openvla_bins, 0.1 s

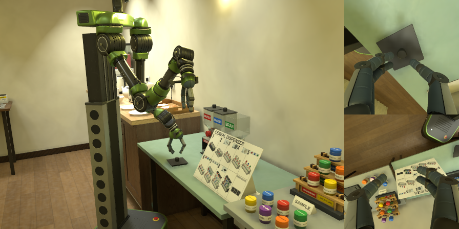R 73 -35 1399, 4 97 23, -19 -22 96, 65, tips 0 -41 145, 12 40 146, -12 40 146. L 29 237 2030, 4 98 21, 97 1 -24, 34, tips 0 26 146, 12 -25 147, -12 -25 146. Base. Camera 1494, -4 -98 -22

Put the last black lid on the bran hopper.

128 128 128 128 128 128 131 128 128 128 128 128 128 128 128 128 128 136 130 128 128 129 69 128 128 128 128 128 128 128 128 128 128 128 128
